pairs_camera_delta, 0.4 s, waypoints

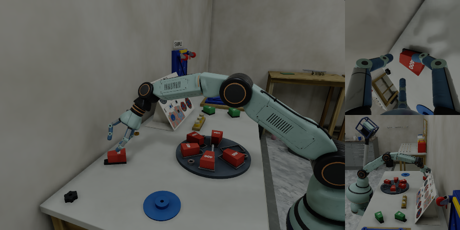R -237 114 847, -57 82 8, 82 57 0, 65, tips 0 -32 146, 28 16 146, -50 29 147. Base. Camera 499, 0 -93 -36

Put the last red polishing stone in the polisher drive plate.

position x=+0 y=+45 z=+17 rotation rx=+0.3 ry=+0.8 rz=+0.2 grip=+1 index index_x=+0 index_y=+0 index_z=+0 middle middle_x=+0 middle_y=+0 middle_z=+0 | base forward=+0 left=+0 turn_left=+0.0
